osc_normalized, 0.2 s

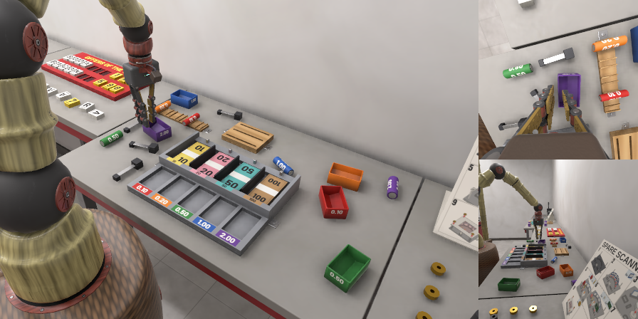R 354 455 62, -1 0 -100, 97 24 0, 18. Base. Camera 92 -507 630, 43 68 -60, 86 -51 4

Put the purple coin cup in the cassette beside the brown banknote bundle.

[0.008, -0.001, -0.111, 0.004, -0.002, -0.023, 0.72, 0.000, 0.000, 0.000]
